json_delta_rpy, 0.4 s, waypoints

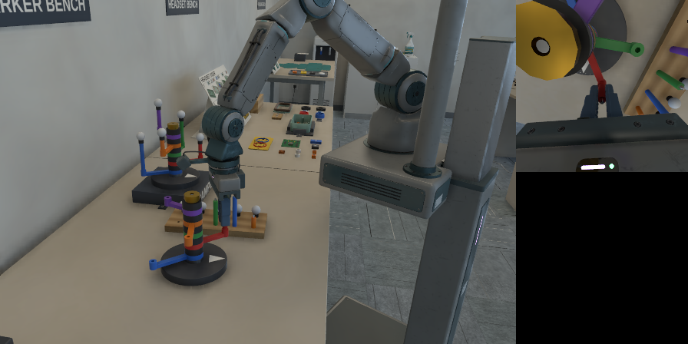R 230 523 101, 0 -1 -100, 84 -55 0, 11. Base. Camera -360 1142 563, 58 -72 -37, -77 -63 3

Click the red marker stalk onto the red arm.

{"arm": {"position": {"x": 0.0, "y": 0.2, "z": -0.2}, "grip": 0.27}, "base": {"forward": -0.1, "left": 0.0, "turn_left": 0.0}}
